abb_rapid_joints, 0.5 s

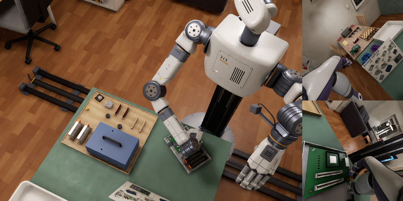R joints 49 10 -91 78 91 -97 -144, 301 9 37, -22 23 -95, -87 -48 9, 8, tips 14 34 124, 24 58 125, 6 57 124, -10 40 65, -21 39 59. L joints 109 54 -66 104 82 -101 47, 522 260 602, 0 0 -100, -100 0 0, 96, tips 15 12 123, 21 -106 124, 4 -106 125, -13 -107 122, -28 -104 102. Torso joints 783. Base. Camera 954 171 1487, -42 -30 -86, -62 79 3
T_ROB_R: MoveAbsJ [48.9,9.6,-90.5,77.6,91.2,-96.6,-144.0], vmax, fine, tool0;
T_ROB_R: g_MoveTo 8.3;
T_ROB_R: Set_thumb [14.5,34.1,123.6];
T_ROB_R: Set_index [24.0,57.6,125.2];
T_ROB_R: Set_middle [6.0,57.2,124.4];
T_ROB_R: Set_ring [-10.0,40.4,64.6];
T_ROB_R: Set_little [-21.2,39.2,58.6];
T_ROB_L: MoveAbsJ [108.8,54.0,-65.8,103.7,81.8,-101.5,46.7], vmax, fine, tool0;
T_ROB_L: g_MoveTo 96.0;
T_ROB_L: Set_thumb [15.1,12.0,123.1];
T_ROB_L: Set_index [21.1,-105.7,124.2];
T_ROB_L: Set_middle [4.0,-106.2,125.3];
T_ROB_L: Set_ring [-12.5,-106.9,121.5];
T_ROB_L: Set_little [-28.1,-104.4,102.2];
Set_torso [783.0];
Set_base [0.0,0.0,0.0];

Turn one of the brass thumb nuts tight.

T_ROB_R: MoveAbsJ [38.6,26.8,-79.9,94.3,89.5,-69.9,-111.1], vmax, fine, tool0;
T_ROB_R: g_MoveTo 0.0;
T_ROB_R: Set_thumb [17.6,49.2,118.3];
T_ROB_R: Set_index [21.8,49.6,122.2];
T_ROB_R: Set_middle [5.6,50.0,121.3];
T_ROB_R: Set_ring [-9.9,40.2,59.3];
T_ROB_R: Set_little [-21.0,39.7,55.0];
T_ROB_L: MoveAbsJ [108.8,54.0,-65.8,103.6,81.7,-101.4,46.5], vmax, fine, tool0;
Set_base [-0.1,0.1,0.0];
